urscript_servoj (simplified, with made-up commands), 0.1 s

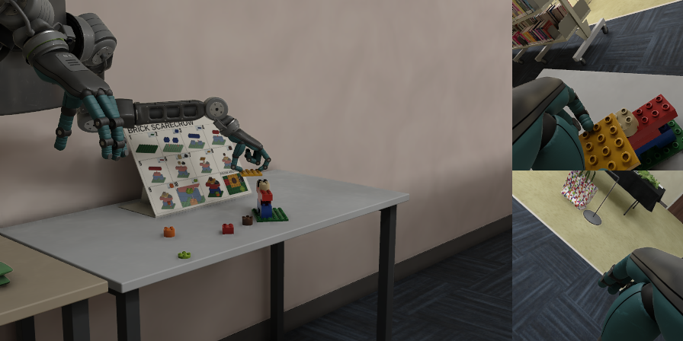R joints 44 47 -22 113 46 -96 31, 563 -298 1137, 0 0 -100, 100 0 0, 96, tips 15 -12 123, 21 106 124, 4 106 125, -13 107 122. L joints -44 29 61 97 55 -56 -6, 190 747 871, 0 0 -100, -77 -63 0, 30, tips 16 -16 108, 16 -77 110, 6 -45 63, -10 -44 55. Torso joints 403. Base. Camera 1295 -1034 1308, -51 84 -20, 85 52 0
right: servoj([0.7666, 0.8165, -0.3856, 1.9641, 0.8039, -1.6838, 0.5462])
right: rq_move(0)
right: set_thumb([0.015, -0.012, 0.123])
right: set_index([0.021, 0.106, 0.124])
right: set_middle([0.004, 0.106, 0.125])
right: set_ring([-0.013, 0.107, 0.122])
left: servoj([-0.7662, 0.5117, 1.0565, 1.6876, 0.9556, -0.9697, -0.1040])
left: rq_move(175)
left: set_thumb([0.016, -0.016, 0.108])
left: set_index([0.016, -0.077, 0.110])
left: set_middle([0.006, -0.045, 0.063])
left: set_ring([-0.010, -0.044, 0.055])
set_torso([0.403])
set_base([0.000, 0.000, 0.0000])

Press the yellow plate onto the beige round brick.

left: servoj([-0.7056, 0.5655, 0.9954, 1.6650, 0.9010, -0.9783, -0.0404])
left: rq_move(215)
left: set_thumb([0.016, -0.022, 0.107])
left: set_index([0.017, -0.073, 0.109])
left: set_middle([0.006, -0.044, 0.063])
